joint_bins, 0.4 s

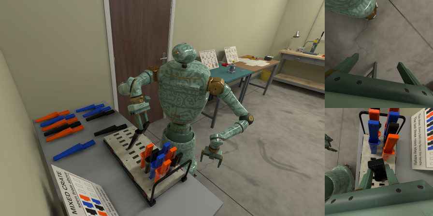R joints 94 17 -56 76 -140 110 -63, 634 -40 1016, 23 40 -89, 97 -20 16, 35. L joints 9 55 -32 115 70 -94 68, 339 327 627, 0 0 -100, 0 100 0, 110. Torso joints 229. Base. Camera 1238 289 1515, -81 -31 -49, -39 92 6

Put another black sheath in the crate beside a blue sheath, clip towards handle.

122 94 140 107 124 96 194 58 128 128 128 129 128 127 129 255 127 128 128 128
